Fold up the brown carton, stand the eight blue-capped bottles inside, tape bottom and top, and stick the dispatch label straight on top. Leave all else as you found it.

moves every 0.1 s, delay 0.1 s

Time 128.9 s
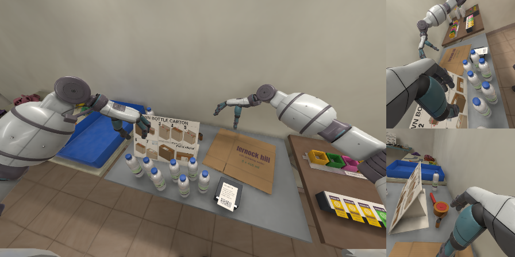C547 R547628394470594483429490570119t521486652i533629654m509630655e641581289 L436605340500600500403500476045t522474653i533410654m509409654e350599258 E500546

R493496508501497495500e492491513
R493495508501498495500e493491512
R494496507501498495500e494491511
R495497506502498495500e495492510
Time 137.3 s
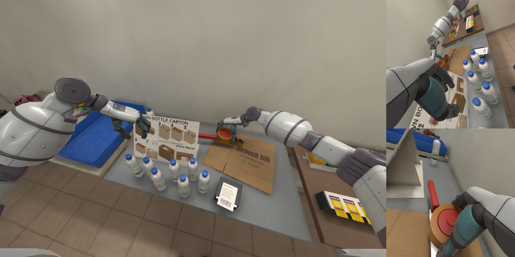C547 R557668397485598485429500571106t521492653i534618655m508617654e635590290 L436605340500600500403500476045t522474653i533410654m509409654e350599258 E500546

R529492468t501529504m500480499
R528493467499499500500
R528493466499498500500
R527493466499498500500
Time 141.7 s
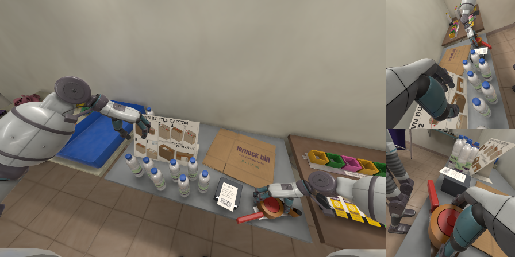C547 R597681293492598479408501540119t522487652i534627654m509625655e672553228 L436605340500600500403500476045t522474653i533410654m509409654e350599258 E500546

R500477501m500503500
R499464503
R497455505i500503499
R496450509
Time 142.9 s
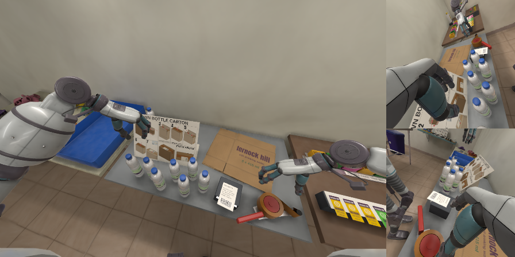C547 R593641301492598480408501540119t522486652i534629654m509631655e672534220 L436605340500600500403500476045t522474653i533410654m509409654e350599258 E500546

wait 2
B499498499
B498494497
B497489494
B496484491
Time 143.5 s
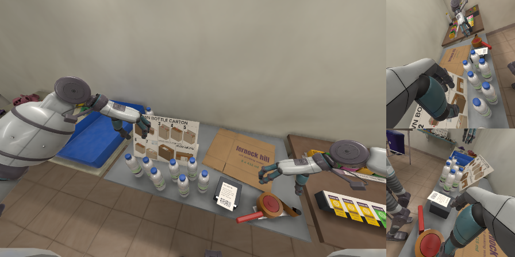C547 R594641301492598479408501540119t522486652i534629654m509631655e673534220 L436605340500600500403500476045t522474653i533410654m509409654e351599258 E500546

B495480489
B494476488
B492473486
B491470484
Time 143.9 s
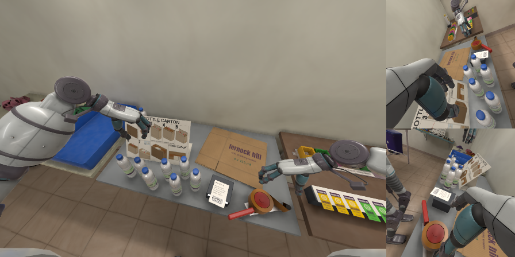C547 R593641301492598479408501540119t522486652i534629654m509631655e673534220 L436605340500600500403500476045t522474653i533410654m509409654e350599258 E500546

B491468483
B490466482
B490464480
B489462480
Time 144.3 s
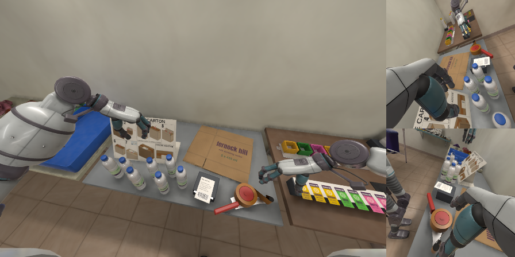C547 R593641301492598480408500540119t522486652i534629654m509631655e673534220 L436605340500600500403500476045t522474653i533410654m509409654e350599258 E500546

B489462480
B489462480
B490463480
B490464481
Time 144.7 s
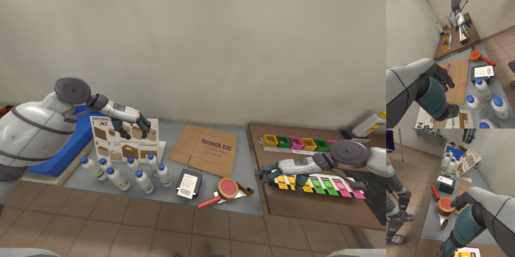C547 R593641301492598480408500540119t522486652i534629654m509631655e672534220 L436605340500600500403500476045t522474653i533410654m509409654e350599258 E500546

B490466481
B491468482
B492471484
B493474487
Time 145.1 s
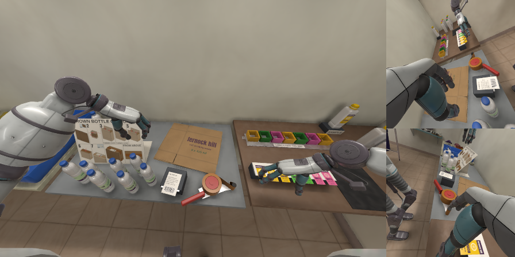C547 R593641301491598480408500540119t522486652i534629654m509631655e672534220 L436605340500600500403500476045t522474653i533410654m509409654e350599258 E500546

B493478488
B495481490
B496485492
B497490495
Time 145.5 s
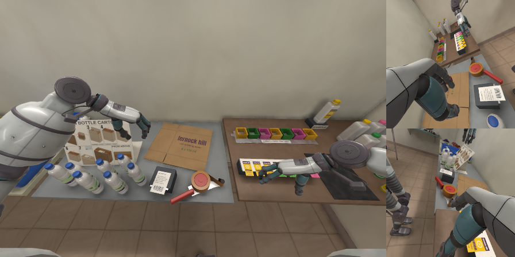C547 R593641301491598480408500540119t522486652i534629654m509631655e672534220 L436605340500600500403500476045t522474653i533410654m509409654e350599258 E500546

R499500501 B498495497
hold
hold
hold
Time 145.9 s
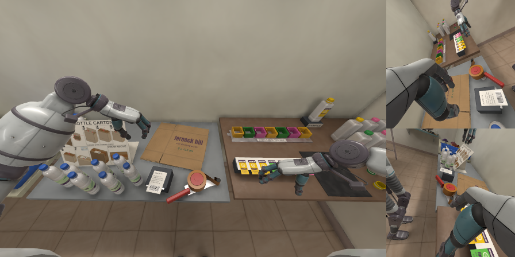C546 R593641301491598480408500540119t522486652i534629654m509631655e672535220 L436605340500600500403500476045t522474653i533410654m509409654e350599258 E500546

hold
hold
hold
Lt515493501i501488501m501496502
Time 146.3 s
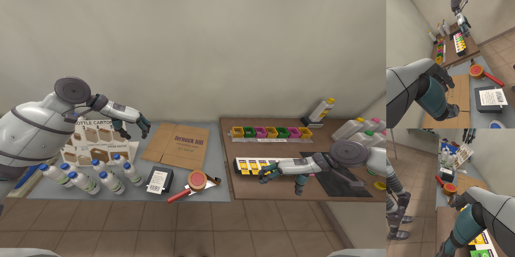C547 R593641301492598479408500540119t522486652i534629654m509631655e672535220 L436605340500600500403500476045t522474653i533410654m509409654e350599258 E500546

Lt547470492i502466498m501481504
Lt562446474i503439484m500439497
Lt546428454i503432468m498420480
Lt504426446i501456474m497437475
